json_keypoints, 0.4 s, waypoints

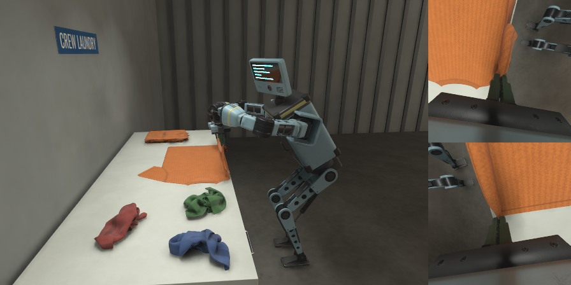R 533 -276 874, -12 0 -99, 99 1 -12, 3. L 533 232 978, -14 0 -99, -99 0 14, 4. Base. Camera 661 1853 1489, -5 -95 -29, -100 5 -2
{"right": {"points": [548.0, -276.5, 992.8, 521.5, -276.3, 875.2, 544.8, -276.1, 872.3]}, "left": {"points": [549.1, 232.1, 1097.4, 521.0, 232.3, 980.1, 544.6, 232.4, 976.9]}, "base": [0.0, 0.0, 0.000]}

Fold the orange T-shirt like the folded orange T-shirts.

{"right": {"points": [549.9, -276.3, 992.3, 521.7, -276.1, 875.0, 546.9, -275.8, 871.7]}, "left": {"points": [552.5, 232.4, 1097.4, 523.8, 232.6, 980.2, 549.1, 232.6, 976.8]}}
